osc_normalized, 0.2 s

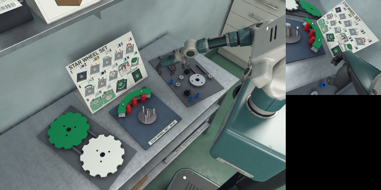R 476 -361 885, 1 -2 -100, 92 38 0, 46, tips 15 16 124, 24 77 126, 6 77 125, -10 40 66, -22 39 59. Base. Camera 147 420 1812, 31 -51 -80, -85 -53 1

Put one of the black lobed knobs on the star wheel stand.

[-0.113, -0.264, -0.021, -0.001, -0.001, 0.113, 0.04, 0.000, 0.000, 0.000, 0.000, 0.000, 0.000, 0.000, 0.000, 0.000, 0.000, 0.000, 0.000, 0.000, 0.000, 0.000, 0.000, 0.000, 0.000]
